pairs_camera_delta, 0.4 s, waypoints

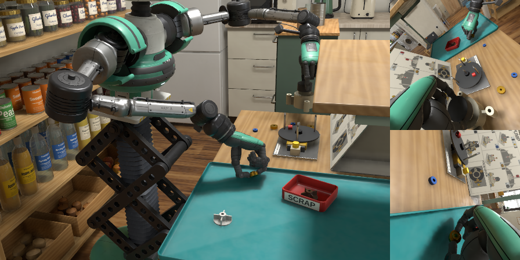R 158 126 1068, 23 97 -3, 92 -21 34, 10, tips 18 29 106, 18 63 108, 6 44 66, -10 41 60, -21 40 54. L 373 -156 1359, 5 92 40, 8 -40 91, 27, tips 15 -18 124, 15 -74 125, 6 -45 63, -10 -43 56, -22 -42 51. Base. Camera 558, -5 -92 -39

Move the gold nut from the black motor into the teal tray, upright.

R: position x=+2 y=-2 z=-4 rotation rx=-17.2 ry=+3.5 rz=-6.2 grip=-4 thumb thumb_x=+0 thumb_y=+2 thumb_z=-1 index index_x=+1 index_y=-5 index_z=-2 middle middle_x=+0 middle_y=+0 middle_z=+0 ring ring_x=+0 ring_y=+0 ring_z=+0 little little_x=+0 little_y=+0 little_z=+0 | L: position x=+0 y=+0 z=+0 grip=-15 thumb thumb_x=+2 thumb_y=-27 thumb_z=-7 index index_x=+3 index_y=+26 index_z=-7 middle middle_x=+0 middle_y=+0 middle_z=+0 ring ring_x=+0 ring_y=+0 ring_z=+0 little little_x=+1 little_y=+0 little_z=+0 | base forward=+0 left=+0 turn_left=+0.0
